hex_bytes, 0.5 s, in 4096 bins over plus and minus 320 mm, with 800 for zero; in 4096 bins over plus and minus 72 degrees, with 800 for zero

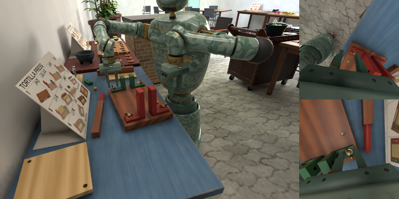R -215 410 863, 5 98 -17, -96 1 -27, 34. L 95 340 651, 0 100 0, -81 0 -58, 36. Base. Camera 483, -2 51 86, 100 3 0

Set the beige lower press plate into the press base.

7377A85C17A47D5A3FB12800800800800800800AC8800800800
